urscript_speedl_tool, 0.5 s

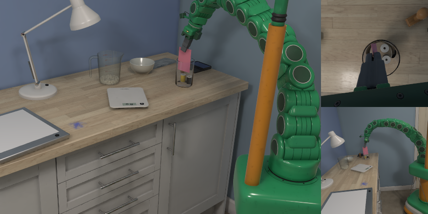R 148 606 2035, -28 94 20, 59 1 80, 2. Camera 793, 2 41 91, 100 -5 0

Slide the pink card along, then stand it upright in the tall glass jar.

speedl(in_tool([-0.033, -0.001, 0.091, 0.00, 0.00, 0.00]), a=5)
rq_move(255)
